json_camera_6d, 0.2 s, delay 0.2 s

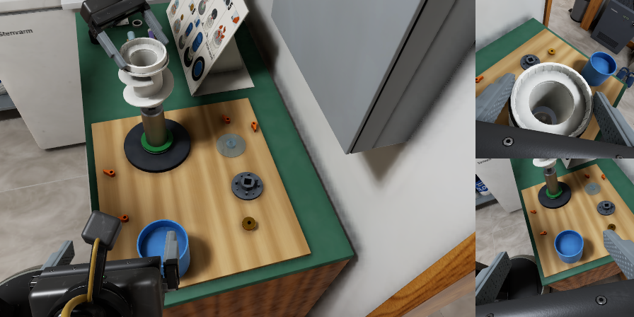R -139 105 464, -11 -25 96, 99 -8 10, 110. L -187 -211 773, 54 82 19, -69 56 -45, 91. Camera 837, 6 -58 -81
{"right": {"position": [-0.139, 0.105, 0.464], "rotation": [-0.050, -0.966, -0.254, 0.992, -0.078, 0.098], "gripper": 0.110}, "left": {"position": [-0.187, -0.211, 0.773], "rotation": [0.475, -0.118, -0.872, -0.692, 0.562, -0.453], "gripper": 0.091}}

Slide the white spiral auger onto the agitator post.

{"right": {"position": [-0.139, 0.105, 0.464], "rotation": [-0.050, -0.966, -0.254, 0.992, -0.078, 0.098], "gripper": 0.110}, "left": {"position": [-0.189, -0.197, 0.793], "rotation": [0.475, -0.118, -0.872, -0.691, 0.563, -0.453], "gripper": 0.081}}
